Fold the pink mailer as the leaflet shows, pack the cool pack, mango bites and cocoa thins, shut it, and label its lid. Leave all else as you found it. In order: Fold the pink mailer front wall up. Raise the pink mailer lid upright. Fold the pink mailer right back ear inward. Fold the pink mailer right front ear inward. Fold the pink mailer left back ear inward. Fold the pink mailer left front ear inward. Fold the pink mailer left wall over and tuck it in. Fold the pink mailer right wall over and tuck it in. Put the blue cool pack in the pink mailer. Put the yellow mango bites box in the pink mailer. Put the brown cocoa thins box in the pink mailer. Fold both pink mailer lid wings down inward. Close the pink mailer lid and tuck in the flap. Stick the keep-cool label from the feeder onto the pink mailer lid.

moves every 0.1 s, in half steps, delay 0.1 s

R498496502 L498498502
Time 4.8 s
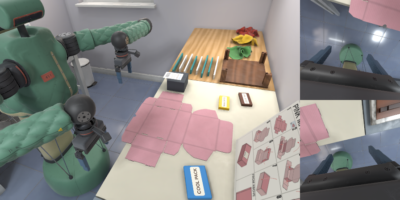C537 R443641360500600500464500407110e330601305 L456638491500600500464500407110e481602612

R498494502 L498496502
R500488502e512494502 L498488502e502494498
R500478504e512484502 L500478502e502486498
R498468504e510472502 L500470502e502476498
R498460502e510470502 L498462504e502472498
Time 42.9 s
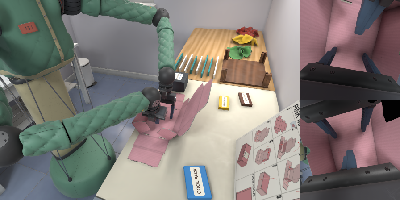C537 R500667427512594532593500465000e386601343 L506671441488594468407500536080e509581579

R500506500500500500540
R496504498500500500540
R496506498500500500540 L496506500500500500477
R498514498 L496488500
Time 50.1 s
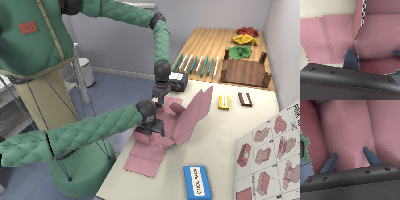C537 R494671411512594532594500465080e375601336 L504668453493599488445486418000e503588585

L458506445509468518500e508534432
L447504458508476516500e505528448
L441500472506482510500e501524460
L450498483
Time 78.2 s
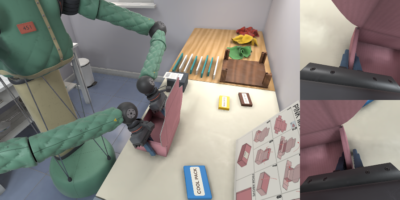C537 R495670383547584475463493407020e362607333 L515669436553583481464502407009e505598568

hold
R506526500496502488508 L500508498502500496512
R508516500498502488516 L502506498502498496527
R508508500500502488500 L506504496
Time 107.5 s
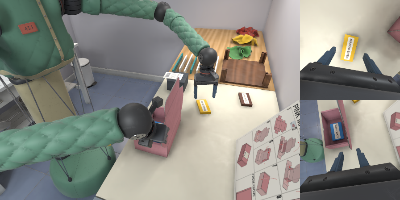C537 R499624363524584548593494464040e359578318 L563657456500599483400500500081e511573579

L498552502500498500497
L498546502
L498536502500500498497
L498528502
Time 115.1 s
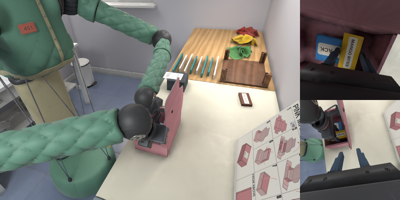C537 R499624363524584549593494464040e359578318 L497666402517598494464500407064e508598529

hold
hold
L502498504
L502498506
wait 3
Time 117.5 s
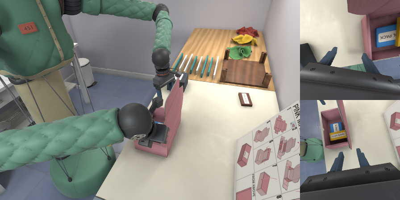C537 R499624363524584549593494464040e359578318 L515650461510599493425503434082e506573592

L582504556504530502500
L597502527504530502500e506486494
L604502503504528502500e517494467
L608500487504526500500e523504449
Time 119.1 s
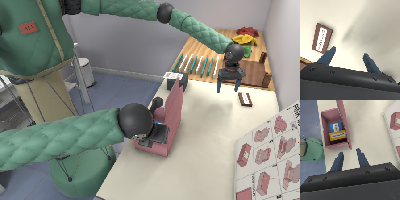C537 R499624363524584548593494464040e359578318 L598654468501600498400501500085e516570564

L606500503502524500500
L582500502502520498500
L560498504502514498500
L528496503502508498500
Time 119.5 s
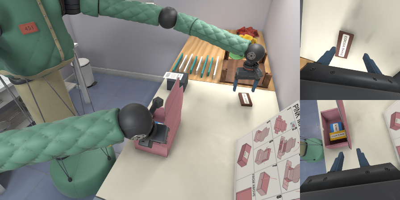C537 R499624363524584549593494464040e359578318 L620655468499600499401499516085e518572542

L506494502
hold
hold
L496512502502500498497
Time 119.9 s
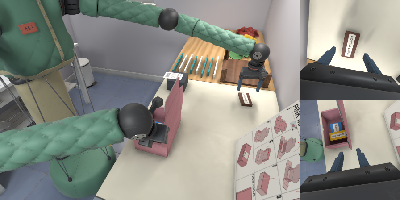C537 R499624363524584548593494464040e359578318 L624655469499600500402500520085e518572536

L496528502
L496542502500500500497
L496544502
L494544504500500500497
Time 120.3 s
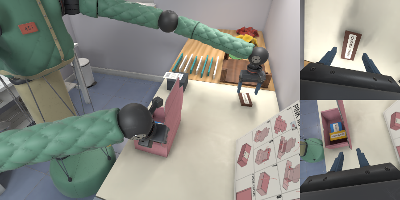C537 R499624363524584549593494464040e359578318 L624662469500600500402500520079e517576532

L494538504
L494524500500500498497
L492514502
L492506502500500500500
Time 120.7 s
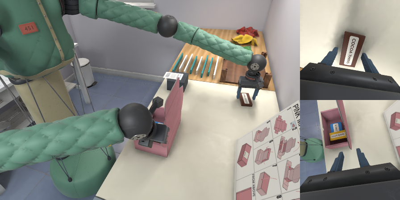C537 R499624363524584549593494464040e359578318 L625670470500600500402500520073e516579529

hold
hold
L492492502500500498497
hold
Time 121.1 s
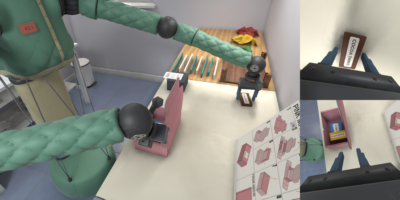C537 R499624363524584549593494464040e359578318 L624672470499600500402499520070e515580527

L492494502500500500497
hold
L492494500500500500497
hold
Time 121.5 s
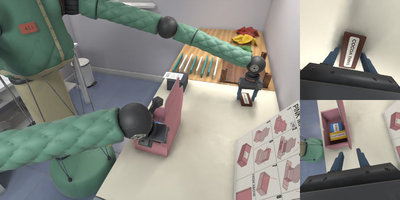C537 R499624363524584548593494464040e359578318 L624672469499600500402499520067e515580527

L492492502500500500497
hold
L492492502500500498497
hold
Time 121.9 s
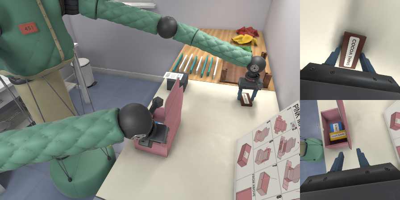C537 R499624363524584549593494464040e359578318 L624672470499600500402499520061e515580527

L492494502500500500497
hold
L492494498500500500497
hold
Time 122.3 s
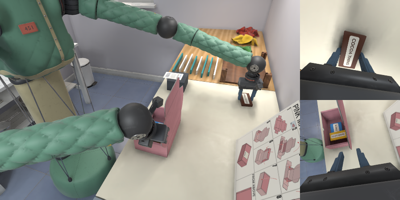C537 R499624363524584548593494464040e359578318 L624672470499600500402499520055e515580527

L492494502500500498497
hold
hold
L492494500500500500500
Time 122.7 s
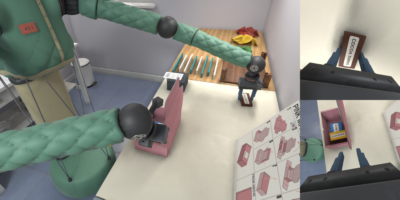C537 R499624363524584549593494464040e359578318 L624672470500600500402500520054e515580528

hold
hold
L492492502
L492486502
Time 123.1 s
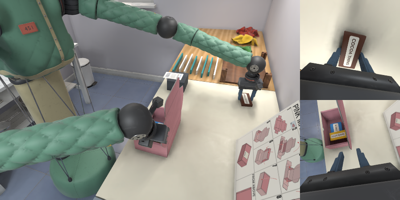C537 R499624363524584549593494464040e359578318 L624672470500600500402499520054e515580527

L494476502
L494460500e501484462
L494446500
L498430500
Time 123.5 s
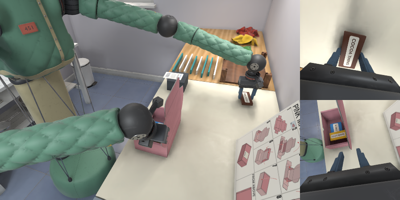C537 R499624363524584549593494464040e359578318 L624669470499600500402499520054e516578530

L496430498
L496438500
L496450500
L496472500
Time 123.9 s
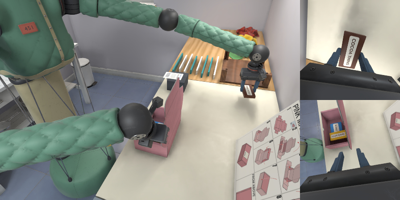C537 R499624363524584549593494464040e359578318 L624655470500600500402500520054e518571537

L496486502
hold
hold
hold
L494494500
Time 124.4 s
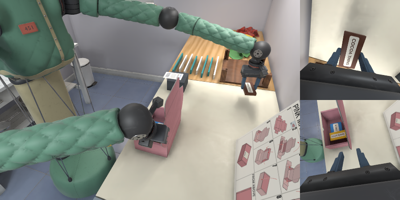C537 R499624363524584549593494464040e359578318 L625653470500600500402500520054e518570537

L492492498
hold
hold
hold
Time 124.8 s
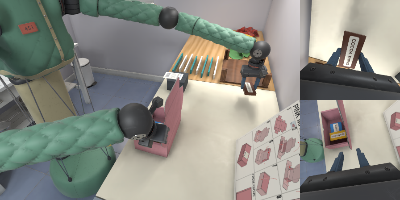C537 R499624363524584549593494464040e359578318 L624652470500600500402500520054e518570538

L474494499500494500500
L448494497500488500500
L420494498500480498500e498504554
L398494495500476500500e494504562
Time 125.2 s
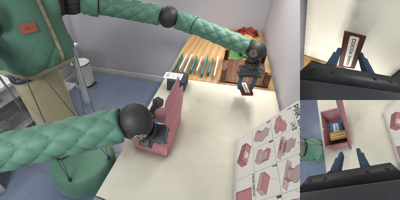C537 R499624363524584549593494464040e359578318 L618652469500600501401500515054e518570544

L384492493498472500500e492504566
L384494491498472502500e490508554
L384494493500472502500e489508546
L384496493500472502500e489508540
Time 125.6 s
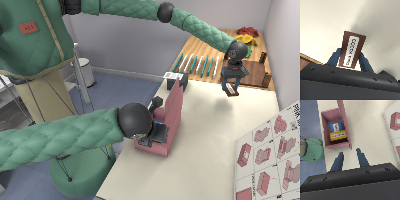C537 R499624363524584548593494464040e359578318 L595652468500600500400500495054e516569563

L386494493500472500500
L384494495500472502500
L380494497500472502500
L384494501500472502500
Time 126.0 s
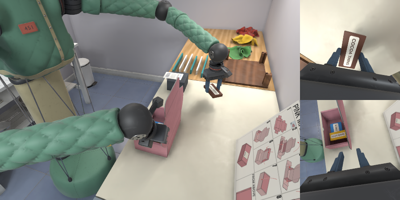C537 R499624363524584549593494464040e359578318 L572651467500600500403501476054e513569576

L382494503500472500500e489504530
L386496509500472500500e489502530
L386496513500472502500e489504528
L386494517500472502500e487508528
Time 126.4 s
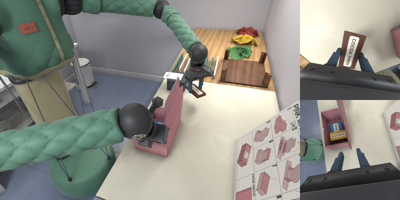C537 R499624363524584549593494464040e359578318 L549651468501600500410501457054e510569586

L388494515500472502500e489506522
L386494507500470502500
L394494485500468500500
L401496459500466500500
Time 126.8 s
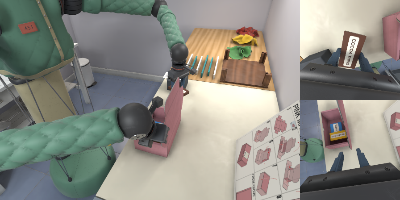C537 R499624363524584548593494464040e359578318 L526650471500600500421500439054e507569593

L418496428500466502500
L443496408500468502500e527534407
L457494393500470500500
L465494391500472500500
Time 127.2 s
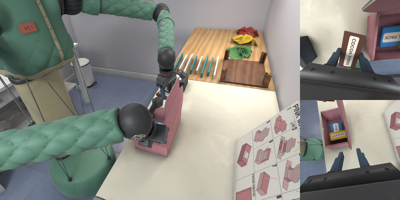C537 R499624363524584549593494464040e359578318 L512650455500600500438500422054e509574583

L467494393500474500500
L467494393500472500500e515534382
L467498393500472500500e511530382
L473506399498474500500
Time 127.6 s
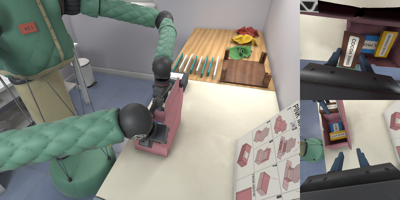C537 R499624363524584549593494464040e359578318 L505650433500600501454500411054e513581562

L484532428498484498500
L495556460500492498500
L502564486500496500500
L504554496
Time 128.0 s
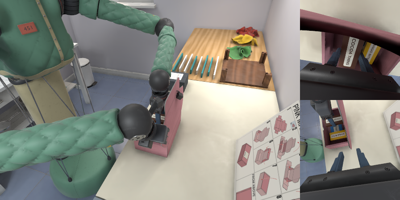C537 R499624363524584549593494464040e359578318 L503660420500600501464501407054e512589545

L502538502
L498526502500500498510e498510488
hold
L500500500
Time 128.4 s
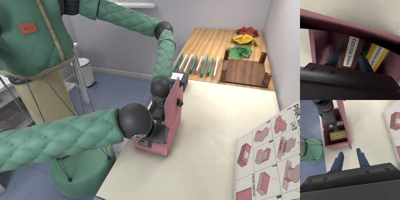C537 R499624363524584549593494464040e359578318 L503666420500600501465501406054e512591545

hold
L498498502
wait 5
L500498502
L500500502
